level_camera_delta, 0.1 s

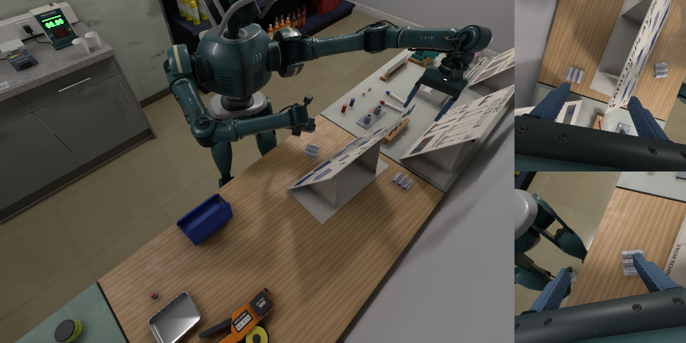R 153 715 705, 15 81 57, 97 0 -25, 95. L 517 541 604, -20 95 -22, -75 -1 66, 87. Base. Camera 866, -1 82 57, 100 2 0

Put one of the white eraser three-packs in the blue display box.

R500500500 L500500500500500500500 B500505496
